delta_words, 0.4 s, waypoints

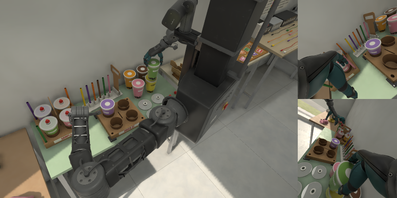R 82 857 1090, 0 100 0, -97 0 -23, 80, tips 15 0 124, 22 95 126, 4 95 125, -12 92 121. L -296 929 657, 0 100 0, 48 0 -88, 89, tips 14 5 124, 24 -98 126, 6 -99 125, -10 -40 66. Base. Camera 1151, 4 74 67, 100 -6 0

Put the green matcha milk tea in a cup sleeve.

R left 50 down 27 near 139 tipaway 0 close 15t500537496i498479501m500487499r501493500 L right 0t500500500m500500500r500499499 B500500500
